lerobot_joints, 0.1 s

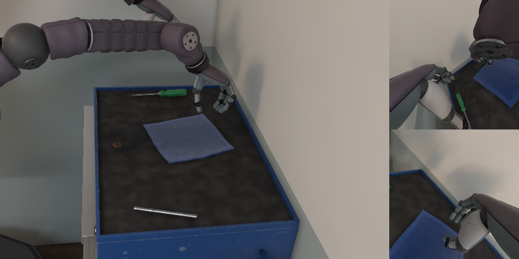R joints -5 50 20 62 -47 44 20, 808 -88 85, -1 0 -100, 97 26 -1, 40, tips 15 15 140, 21 69 140, 4 70 140, -12 70 136, -27 73 121. L joints -4 28 32 90 -61 55 55, 675 59 204, 0 0 -100, -100 0 0, 114, tips 15 24 137, 21 -109 141, 4 -109 141, -13 -110 136, -28 -111 118. Torso joints 521. Camera 506 -1236 763, 19 82 -54, 98 -18 7
{"right_j1.pos": -4.9, "right_j2.pos": 50.5, "right_j3.pos": 20.4, "right_j4.pos": 61.7, "right_j5.pos": -47.1, "right_j6.pos": 44.1, "right_j7.pos": 19.8, "right_grip.pos": 35, "right_thumb_x.pos": 14.8, "right_thumb_y.pos": 14.9, "right_thumb_z.pos": 139.6, "right_index_x.pos": 21.0, "right_index_y.pos": 69.4, "right_index_z.pos": 140.4, "right_middle_x.pos": 4.1, "right_middle_y.pos": 69.7, "right_middle_z.pos": 140.1, "right_ring_x.pos": -12.5, "right_ring_y.pos": 70.2, "right_ring_z.pos": 136.0, "right_little_x.pos": -27.3, "right_little_y.pos": 72.8, "right_little_z.pos": 120.8, "left_j1.pos": -3.7, "left_j2.pos": 27.5, "left_j3.pos": 32.0, "left_j4.pos": 90.2, "left_j5.pos": -61.5, "left_j6.pos": 55.3, "left_j7.pos": 55.4, "left_grip.pos": 100, "left_thumb_x.pos": 15.1, "left_thumb_y.pos": 24.4, "left_thumb_z.pos": 137.4, "left_index_x.pos": 21.1, "left_index_y.pos": -109.2, "left_index_z.pos": 140.6, "left_middle_x.pos": 4.0, "left_middle_y.pos": -109.3, "left_middle_z.pos": 140.5, "left_ring_x.pos": -12.6, "left_ring_y.pos": -110.0, "left_ring_z.pos": 135.9, "left_little_x.pos": -28.0, "left_little_y.pos": -111.1, "left_little_z.pos": 118.1, "t1.pos": 521.4}

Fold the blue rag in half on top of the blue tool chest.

{"right_j1.pos": -5.7, "right_j2.pos": 55.8, "right_j3.pos": 19.8, "right_j4.pos": 57.7, "right_j5.pos": -48.3, "right_j6.pos": 42.3, "right_j7.pos": 19.5, "right_grip.pos": 35, "right_thumb_x.pos": 14.9, "right_thumb_y.pos": 14.7, "right_thumb_z.pos": 139.6, "right_index_x.pos": 21.0, "right_index_y.pos": 70.0, "right_index_z.pos": 140.6, "right_middle_x.pos": 4.1, "right_middle_y.pos": 69.8, "right_middle_z.pos": 140.0, "right_ring_x.pos": -12.5, "right_ring_y.pos": 70.1, "right_ring_z.pos": 136.1, "right_little_x.pos": -27.3, "right_little_y.pos": 72.6, "right_little_z.pos": 120.8, "left_j1.pos": -3.7, "left_j2.pos": 27.5, "left_j3.pos": 32.0, "left_j4.pos": 90.2, "left_j5.pos": -61.4, "left_j6.pos": 55.4, "left_j7.pos": 55.4, "left_grip.pos": 100, "left_thumb_x.pos": 15.1, "left_thumb_y.pos": 24.4, "left_thumb_z.pos": 137.4, "left_index_x.pos": 21.1, "left_index_y.pos": -109.2, "left_index_z.pos": 140.6, "left_middle_x.pos": 4.0, "left_middle_y.pos": -109.3, "left_middle_z.pos": 140.5, "left_ring_x.pos": -12.6, "left_ring_y.pos": -110.0, "left_ring_z.pos": 135.9, "left_little_x.pos": -28.0, "left_little_y.pos": -111.1, "left_little_z.pos": 118.1, "t1.pos": 521.4}
